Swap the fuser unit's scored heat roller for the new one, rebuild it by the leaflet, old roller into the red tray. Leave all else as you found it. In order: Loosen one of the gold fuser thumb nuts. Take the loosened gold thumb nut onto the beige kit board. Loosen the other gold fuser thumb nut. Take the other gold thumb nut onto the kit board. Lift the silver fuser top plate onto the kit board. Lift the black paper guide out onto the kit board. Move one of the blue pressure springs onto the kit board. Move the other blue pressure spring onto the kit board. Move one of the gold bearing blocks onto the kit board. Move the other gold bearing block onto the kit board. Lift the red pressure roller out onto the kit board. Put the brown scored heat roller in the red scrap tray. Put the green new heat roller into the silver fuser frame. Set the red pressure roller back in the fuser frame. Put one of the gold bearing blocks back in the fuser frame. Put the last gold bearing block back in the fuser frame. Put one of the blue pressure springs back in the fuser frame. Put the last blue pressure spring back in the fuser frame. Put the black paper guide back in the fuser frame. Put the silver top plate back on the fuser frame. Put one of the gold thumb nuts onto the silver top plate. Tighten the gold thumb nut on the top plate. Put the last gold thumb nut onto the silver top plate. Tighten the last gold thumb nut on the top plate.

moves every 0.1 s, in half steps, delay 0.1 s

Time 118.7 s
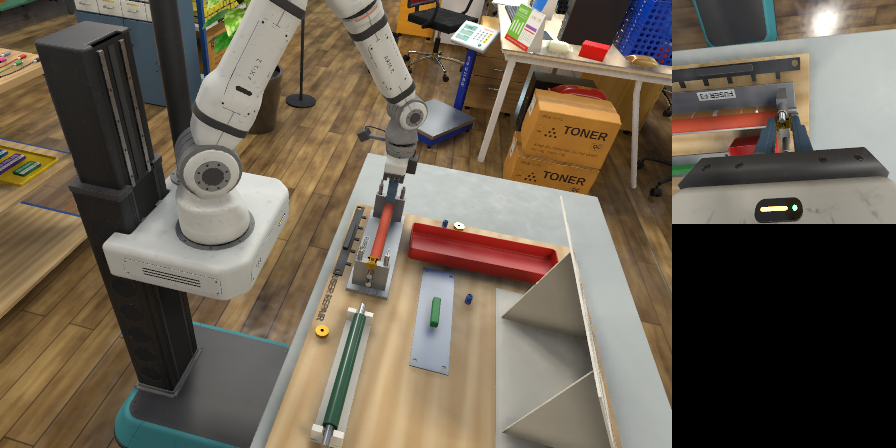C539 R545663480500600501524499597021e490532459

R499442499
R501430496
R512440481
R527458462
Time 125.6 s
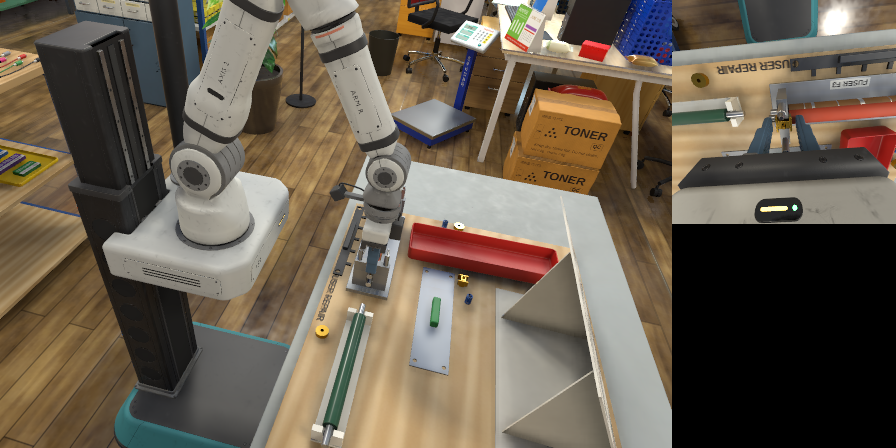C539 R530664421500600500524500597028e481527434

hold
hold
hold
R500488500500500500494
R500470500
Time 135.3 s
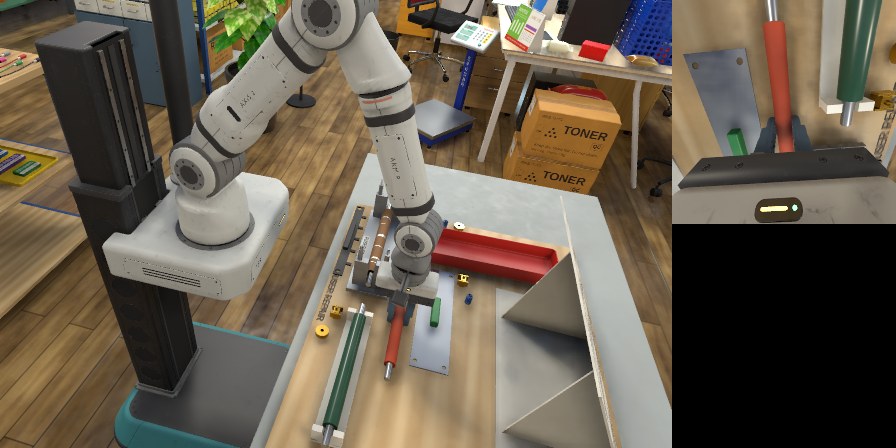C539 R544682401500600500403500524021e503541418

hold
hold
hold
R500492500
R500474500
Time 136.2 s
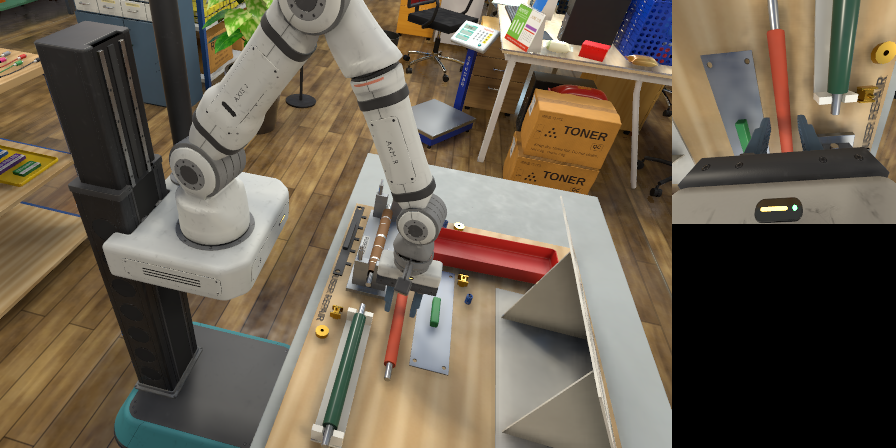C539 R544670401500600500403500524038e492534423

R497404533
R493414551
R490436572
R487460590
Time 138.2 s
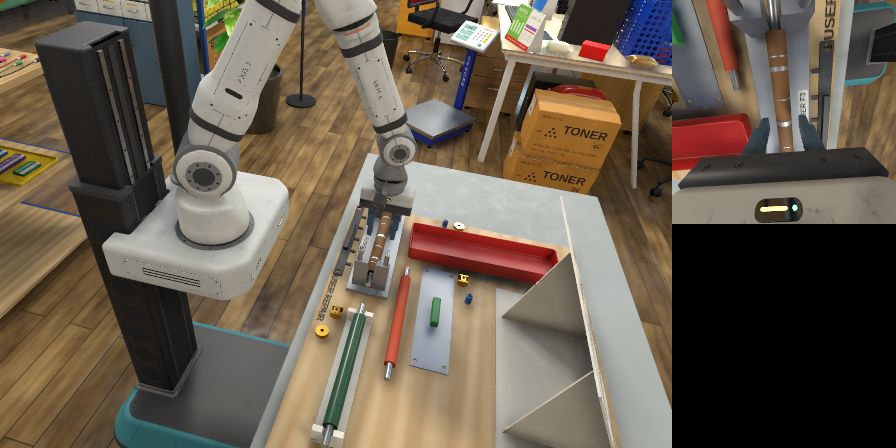C539 R537670451500600500403500524041e491531447

R500524500
R500512500500500500460
hold
hold
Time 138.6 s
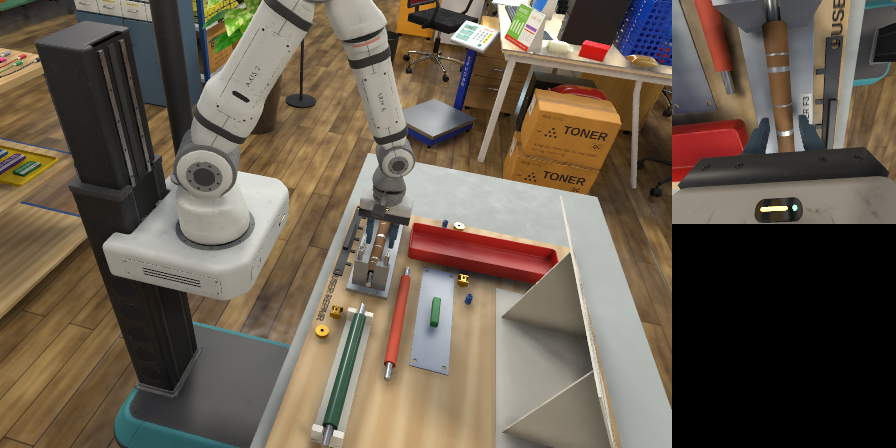C539 R537675451500600500403500524041e496533447

R500500500
hold
hold
R500496500
R500480500
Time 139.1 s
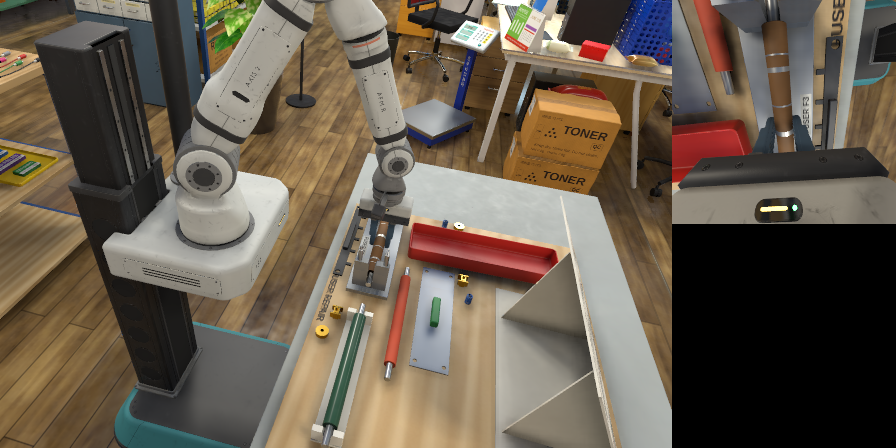C539 R537675451500600500403500524024e496533447

R500456500
R500422500
R500398500
R500394500500504500500
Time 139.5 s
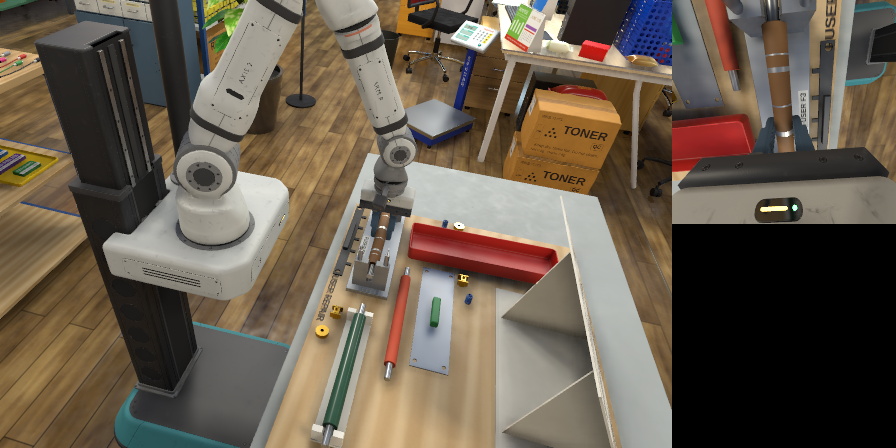C539 R537667451500600500403500524024e488529446

R507406501500512500500
R533434500500530500500
R561462499501548501500
R589494499501560501500
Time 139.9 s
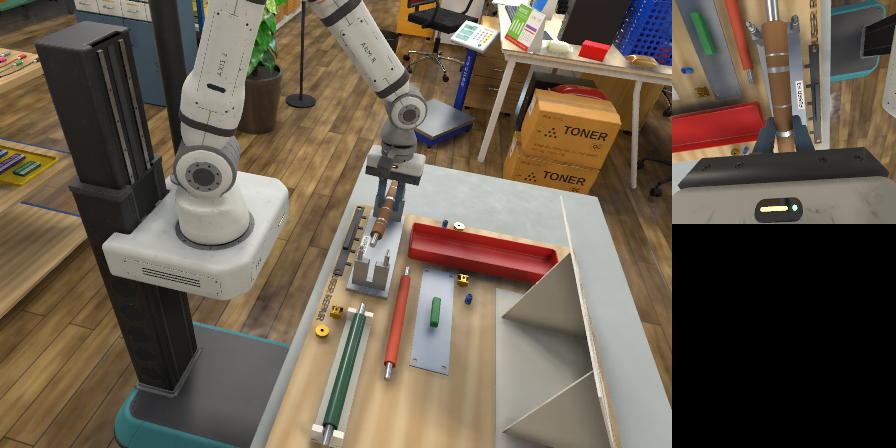C539 R542647451500600500408500539024e475525445

R608514499500566500500
R613530499500566500500
R610538499501564499500
R606546498501564499500
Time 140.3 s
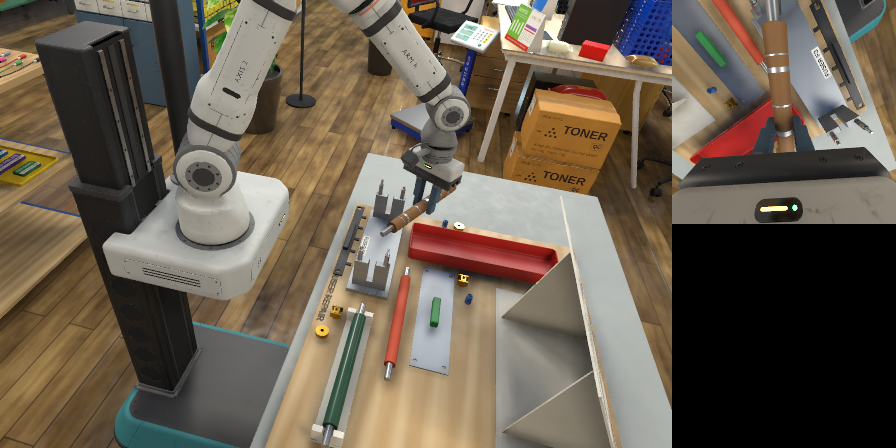C539 R561649450499600500431500572024e490530446

R599548500500564497500
R576542500499556499500
R551532501501544499500
R524518501501524499500
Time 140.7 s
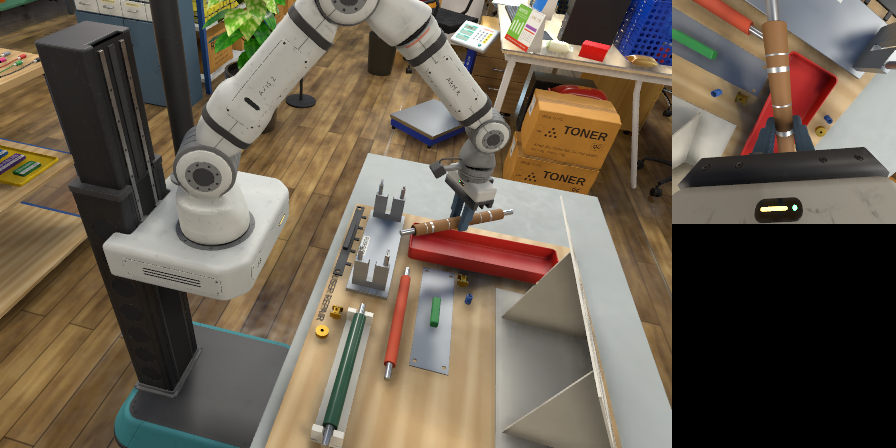C539 R582660450499600500473500596024e510543446

hold
R500498500499502499500
hold
R500498500500500500500
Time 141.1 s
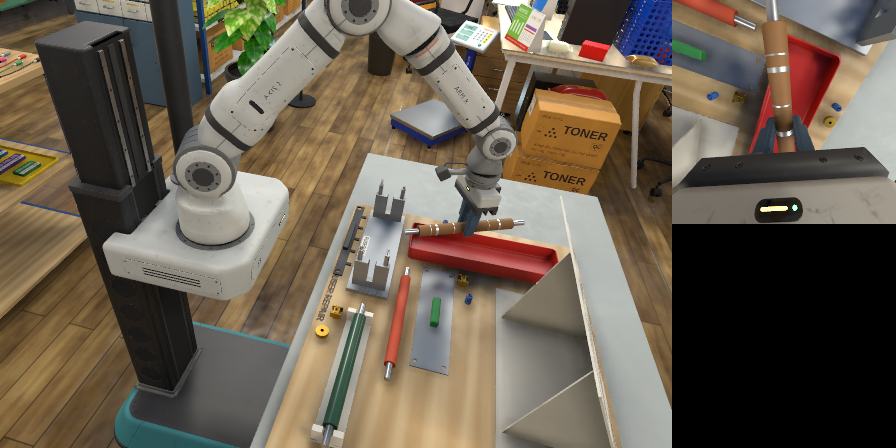C539 R584661450500600500480500598024e511544446

R503500500
R511506500500510500500
R523516499500522500500
R541532497500534500500
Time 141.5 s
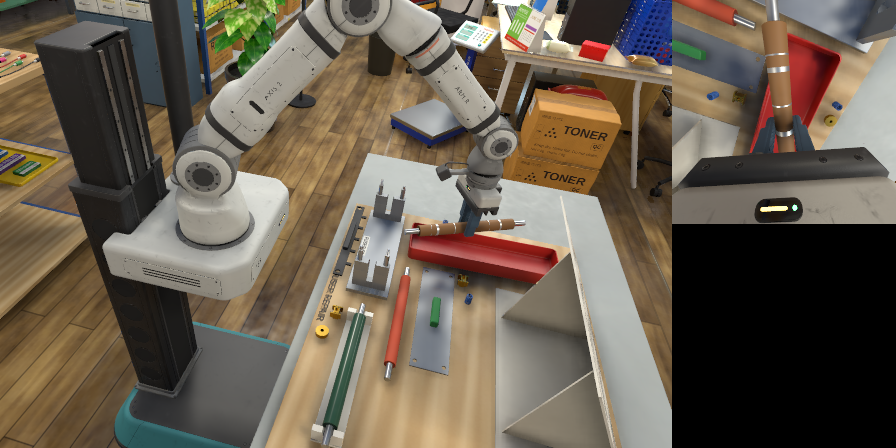C539 R585662450500600500485500599024e514546446

R557546498500542500500
R557556498501542499500
R545560499501538499500
R525550499501524499500
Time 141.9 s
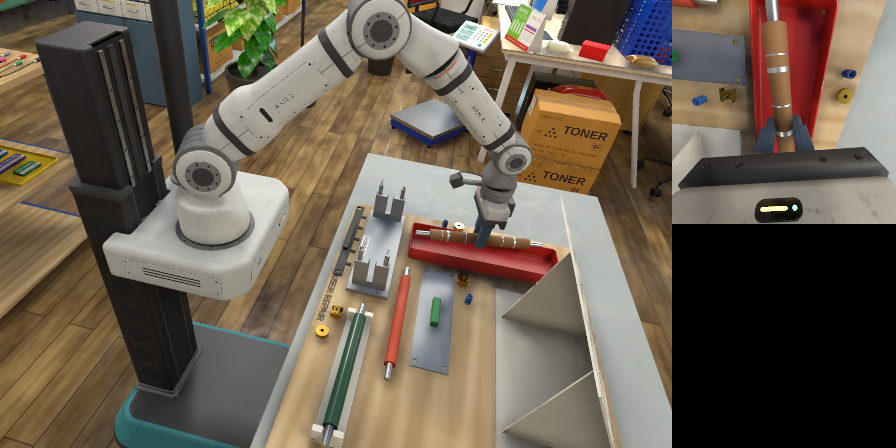C539 R596673450500600500513500599024e524557446

R510540501500510500500
R500524500
R499514499
hold
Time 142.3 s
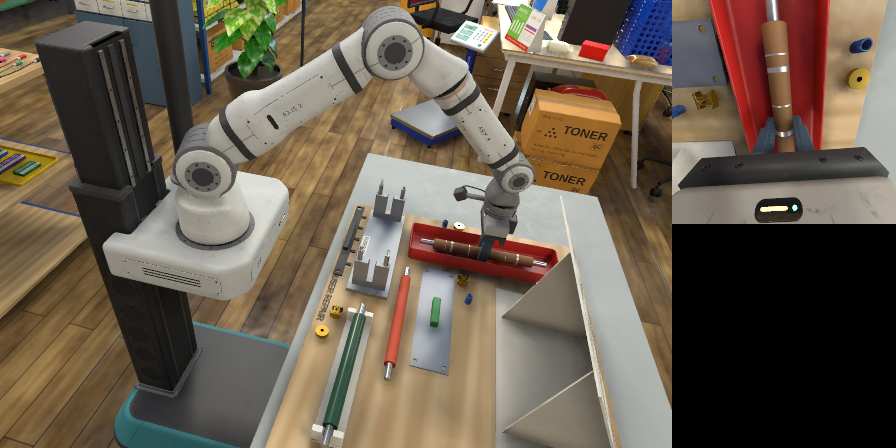C539 R598680450500600500521500598024e527561446

R500502500
hold
hold
R500498500
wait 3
R500500500500500500512
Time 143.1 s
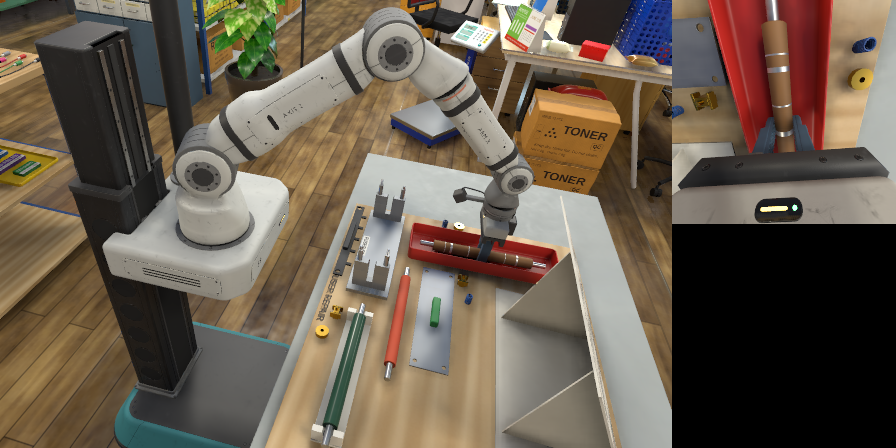C539 R598681450500600500521500598024e527561446

hold
hold
hold
R500492500
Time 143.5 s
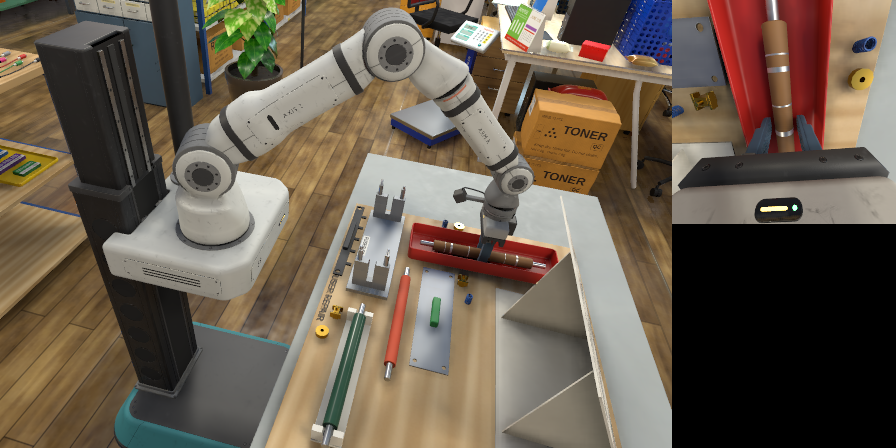C539 R598681450500600500521500598036e528561446

R500476500
R499456499500498500500
R491440495500492500500
R481434482500482500504
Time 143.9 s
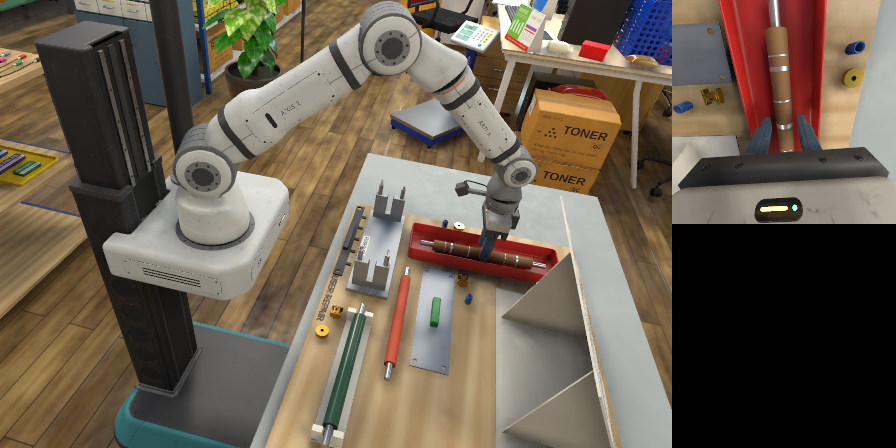C539 R598673449500600500519500598036e524557446

R461440460500470500500
R444454440500462500500
R431468427500460500500
R427478423500460500500
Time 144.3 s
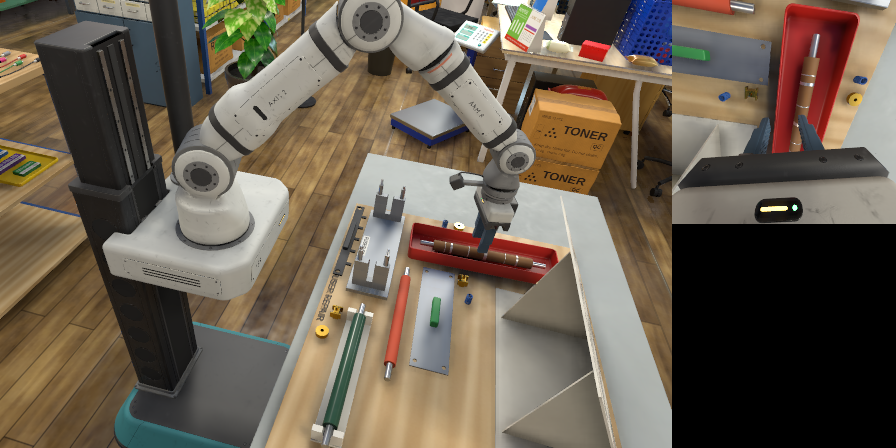C539 R587663438500600501494499600040e514546440

R424486420497462500500
R424490420497464500500
R424494420499464501500
R424496420499466501500
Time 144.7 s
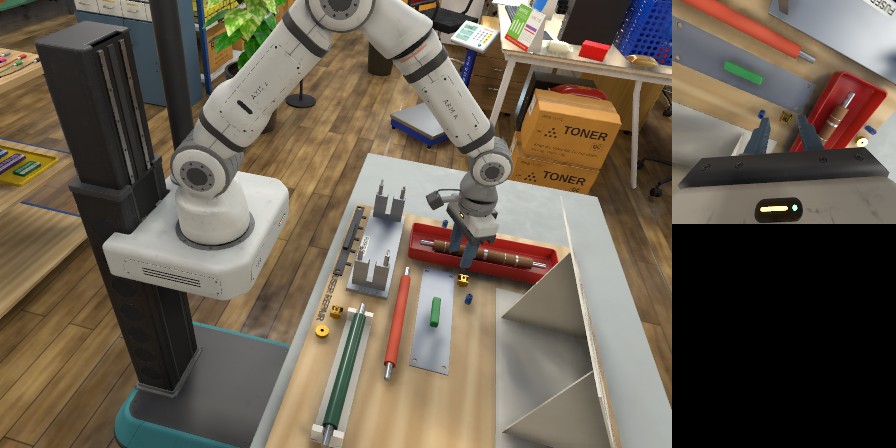C539 R571660422500600500467500594040e503538433

R424498420499466501500
R424498420499466501500
R425500419499466501500
R425504419499466501500
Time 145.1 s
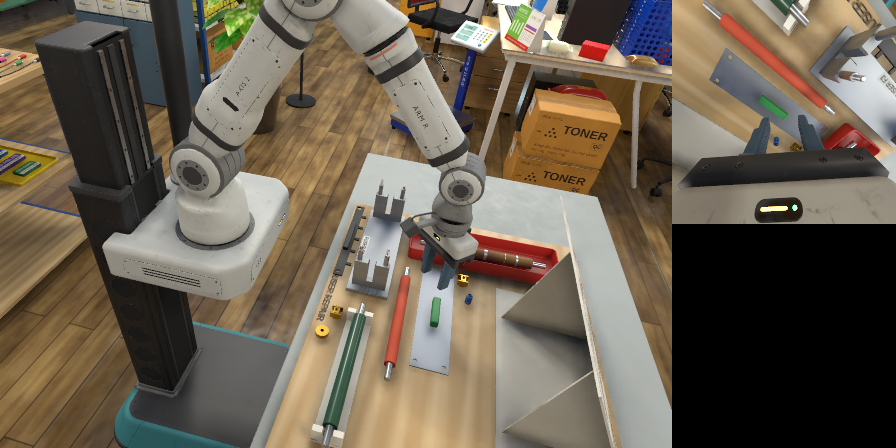C539 R557660407500600500448500585040e496535428

R424504420500466500500
R424504420499466499500
R424504420497464500500
R424508420499464501500
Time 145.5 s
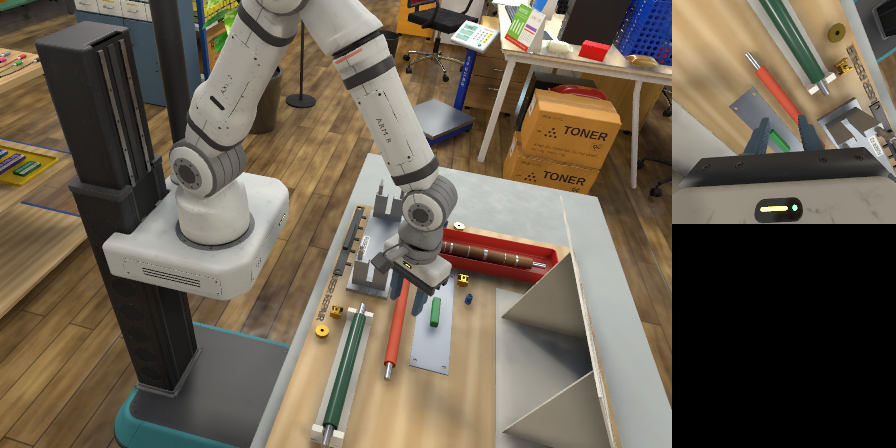C539 R539661389501600501426500567040e486532419

R425508419499462501500
R425508419499462501500
R425508422497460500500
R434508430497460500500
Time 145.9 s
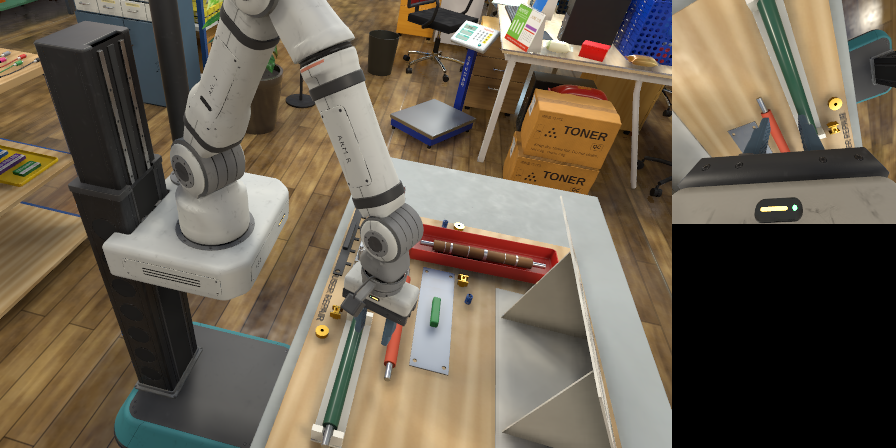C539 R523663372501600501410500544040e480532412

R449506446499462501500
R469504466499470501500
R487502485499484501500
hold
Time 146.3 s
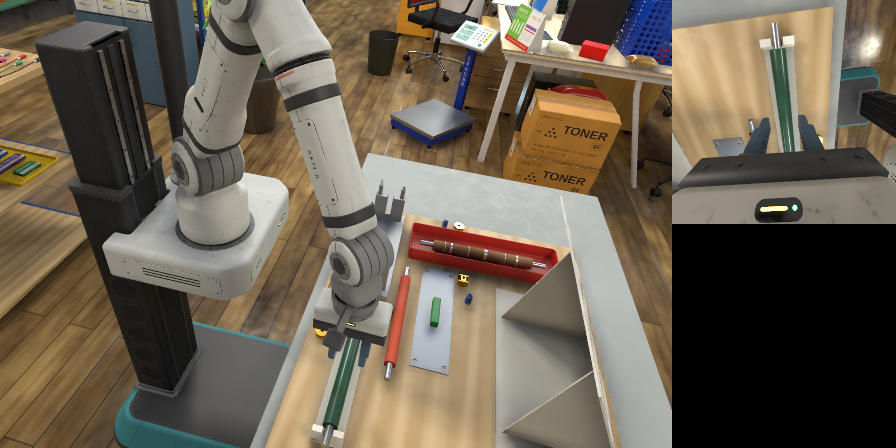C539 R516664364500600501403500525040e477532408

R500500500
hold
R500506503
R503522511
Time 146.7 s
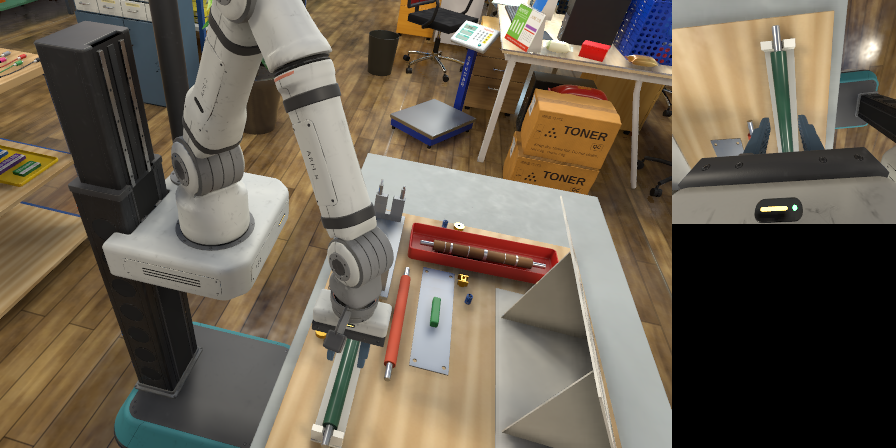C539 R516664365500600500403500524040e478532408

R505536518
R506540522
R505540518
R502540510
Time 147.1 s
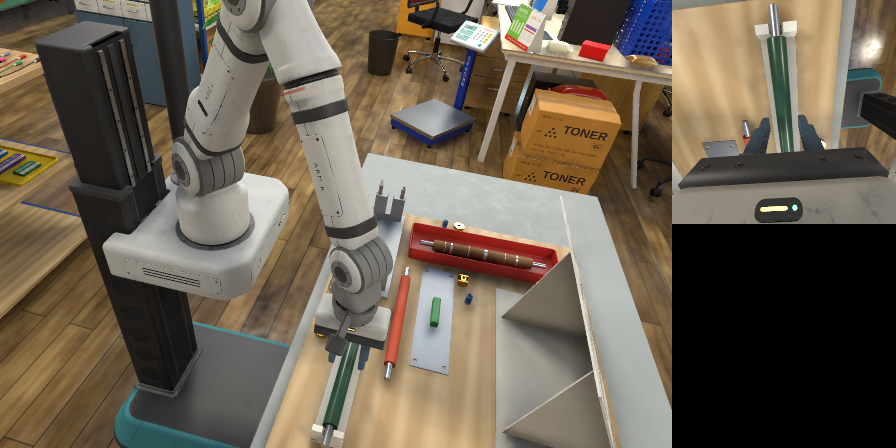C539 R517672369500600500403500524040e482535405

R501536501
R500522500
R499510501
hold
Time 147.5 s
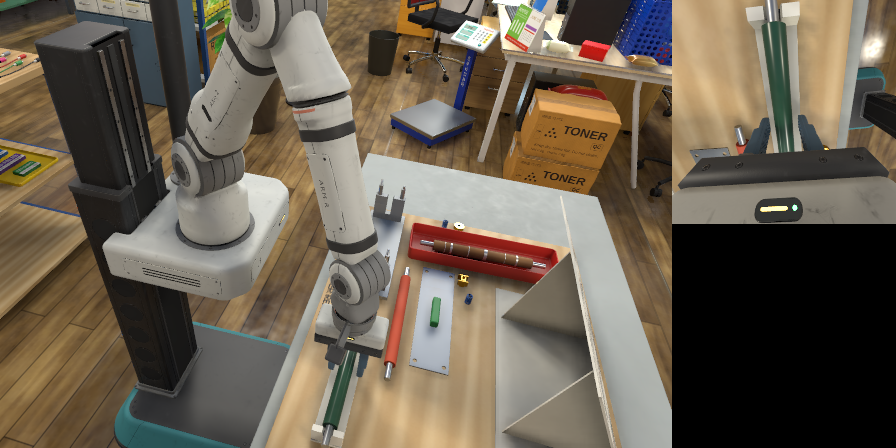C539 R517677369500600500403500524040e485538402

hold
R501500499500500500460
hold
hold
hold
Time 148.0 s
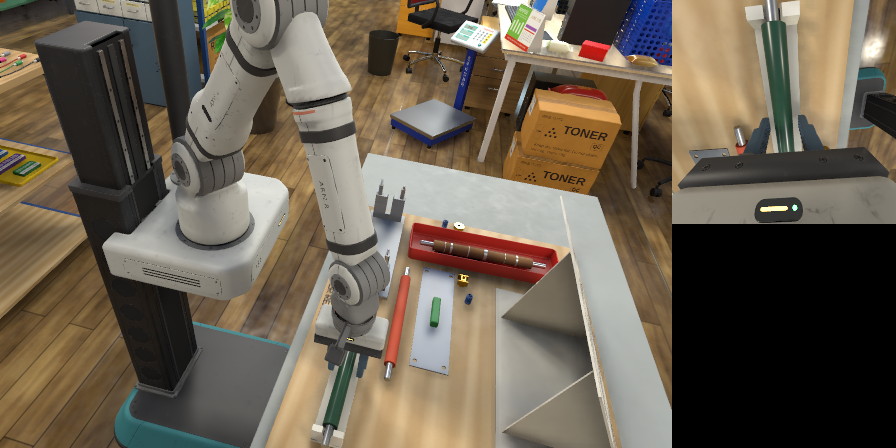C539 R517678369500600500403500524036e485538402

hold
hold
R500498500
R499482501
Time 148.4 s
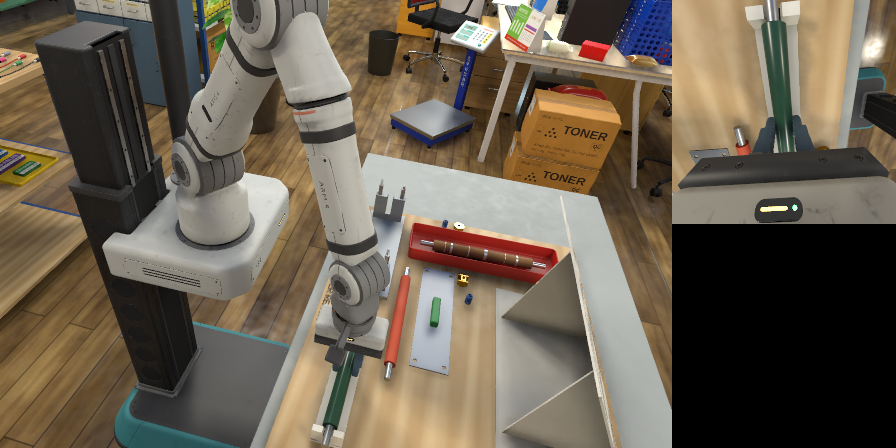C539 R517678369500600500403500524024e485538402

R499462501
R502438510
R506422522
R511422549
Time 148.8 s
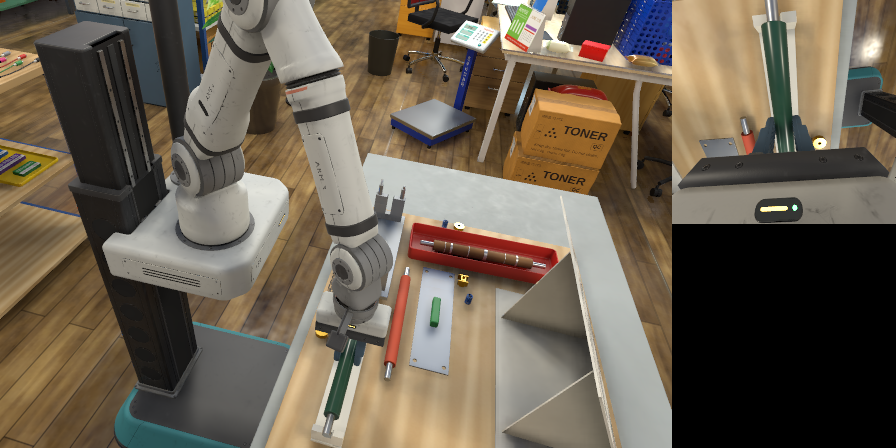C539 R517668370500600500403500525024e482534407

R517430576
R523444593
R526452601
R525462605
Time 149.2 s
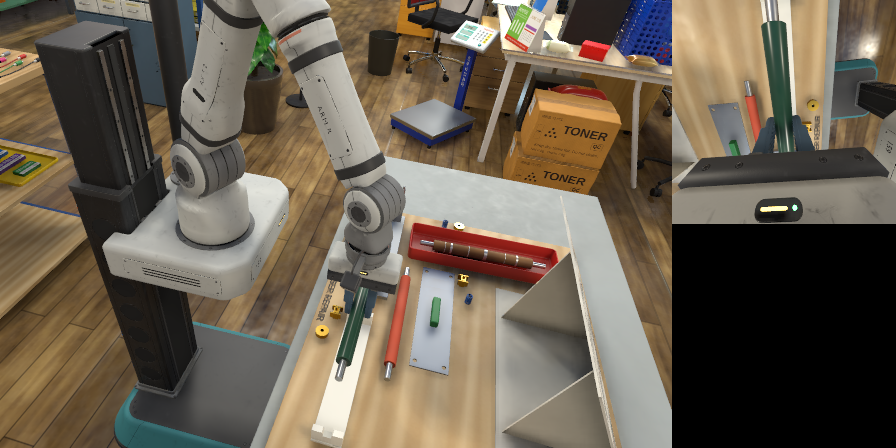C539 R522654388500600499403500525024e472525425

R526468607
R526474610
R526478610
R526482610
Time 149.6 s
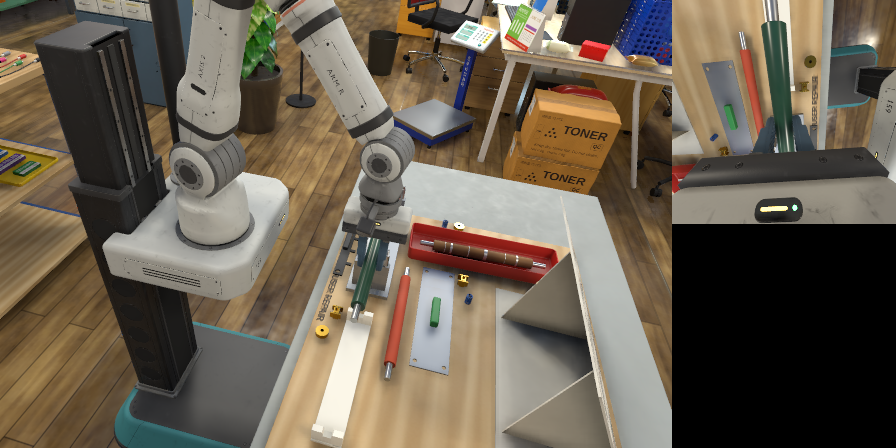C539 R527648411500600499403500525024e467523435

R528486611
R528494611
R528498611
R526508610
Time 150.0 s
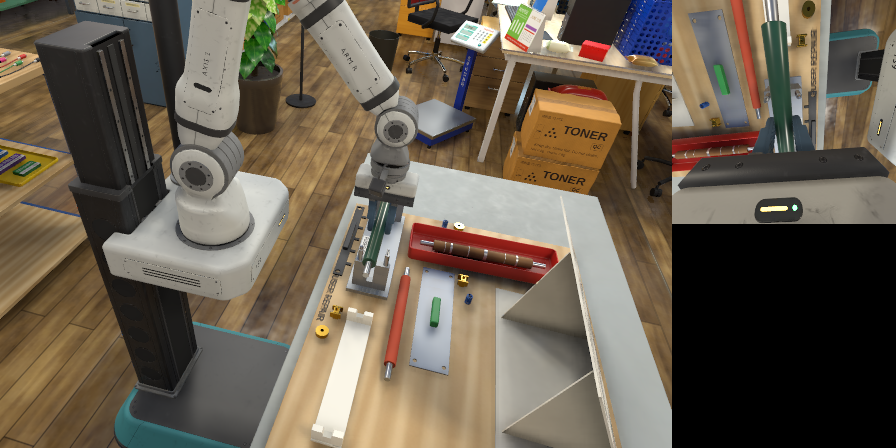C539 R533646433500600499403500525024e467523441

R526520604
R520536579503500500500
R513548548
R505554521
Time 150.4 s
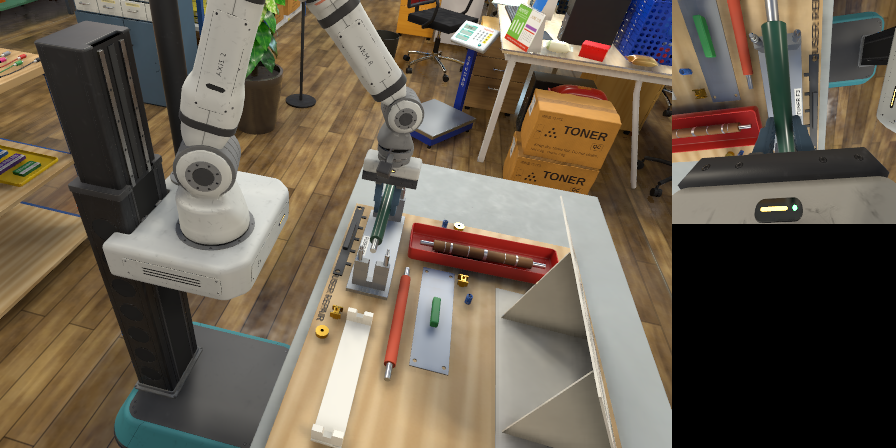C539 R537653450500600499403500524024e475525445

R502552507
R501536501
hold
hold
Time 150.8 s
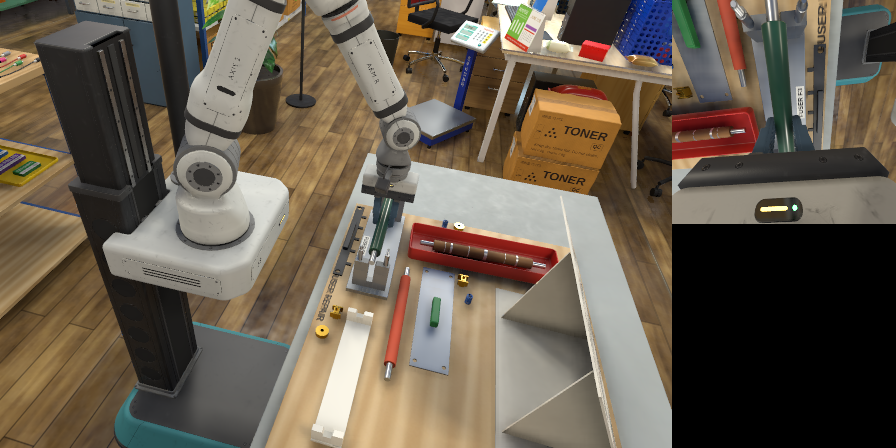C539 R537660451500600500403500525024e482527446

hold
hold
R500502500
R499506501
R499510501
